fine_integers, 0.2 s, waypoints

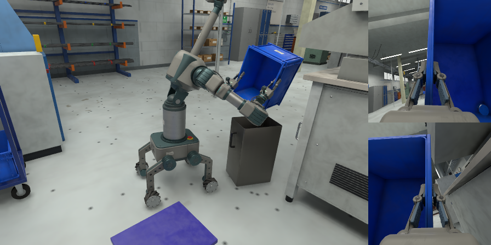R 667 -209 817, 69 0 73, 30 -91 -28, 12. L 581 80 817, 68 -1 73, 30 -91 -29, 12. Base. Camera -446 -1356 1135, 33 86 -40, 94 -35 2
66719,-20922,81664,-10074,2178,-25403,1176,58085,7953,81712,-10055,2247,-25465,1172,0,0,0

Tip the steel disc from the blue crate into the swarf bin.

65435,-21995,80764,-7742,2431,-25942,51,56397,7079,80848,-7822,2431,-25809,0,5,-1,0
